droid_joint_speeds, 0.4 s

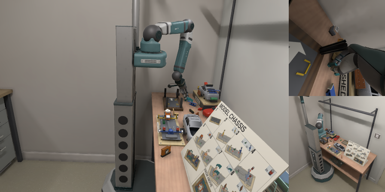R joints -45 74 123 -59 -34, 349 283 30, 36 -11 -93, 31 95 1, 8, tips 15 35 125, 21 58 126, 4 59 125. Torso joints 835. Base. Camera 79 -1238 539, -4 95 -32, 100 6 3

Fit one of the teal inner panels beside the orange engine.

[0.00, 0.00, 0.00, 0.00, 0.00, 1.00, 0.000, 0.007, -0.004, 0.000, -0.010, -0.003, 0.000, -0.004, -0.001, 0.000, 0.000, 0.000, 0.000]
